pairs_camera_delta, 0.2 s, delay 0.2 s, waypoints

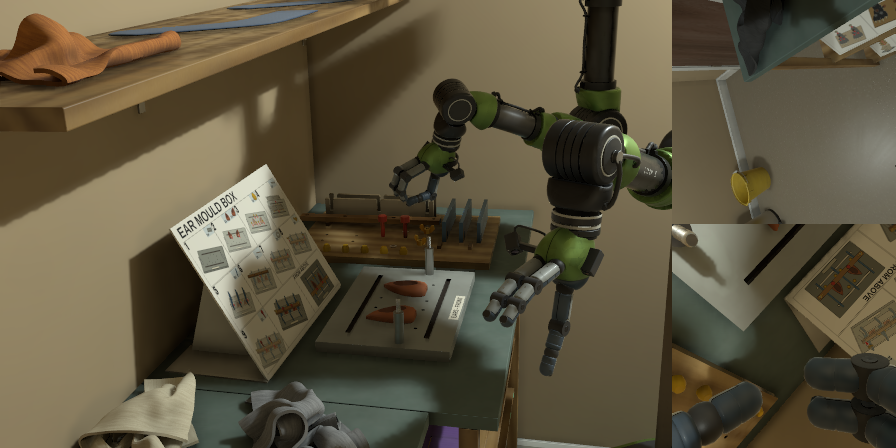R 140 -47 1773, -62 78 11, -57 -35 -75, 21, tips 0 -20 130, 12 19 130, -12 19 131. L 226 137 1002, -48 84 -25, 53 51 68, 126, tips 0 75 145, 12 -74 147, -12 -74 147. Base. Camera 690, -5 -95 -31

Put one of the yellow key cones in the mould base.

R: position x=+2 y=-2 z=+37 rotation rx=+13.4 ry=-10.8 rz=-4.4 grip=+1 thumb thumb_x=+0 thumb_y=+0 thumb_z=+0 index index_x=+0 index_y=+0 index_z=+0 middle middle_x=+0 middle_y=+0 middle_z=+0 | L: position x=+0 y=+0 z=+0 rotation rx=+0.1 ry=+0.2 rz=+0.1 | base forward=+0 left=+0 turn_left=+0.0
